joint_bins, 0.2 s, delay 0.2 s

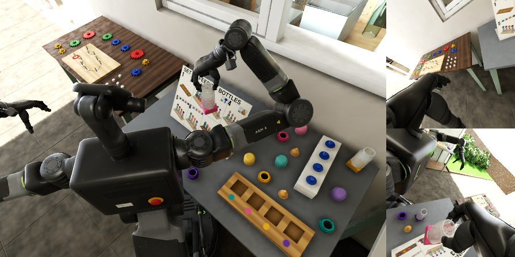R joints 100 79 -45 118 136 -99 -18, 255 -280 402, 0 -2 -100, 24 97 -1, 33, tips 15 19 125, 24 68 126, 6 66 125, -10 43 56, -22 42 51. L joints 99 103 -69 118 104 -77 -2, 329 433 293, 0 -1 -100, -94 34 0, 96, tips 15 12 123, 21 -106 124, 4 -106 125, -13 -107 122, -28 -104 102. Torso joints 276. Base. Camera -338 -216 974, 59 1 -81, -12 -99 -10

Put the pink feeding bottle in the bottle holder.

103 153 111 150 116 161 96 47 128 128 128 128 128 128 128 128 128 128 128 128 128 128 128 128 128 128 128 128 128 128 255 128 128 128 128 128 128 128 128 128 128 128 128 128 128 128 128 128 128 128
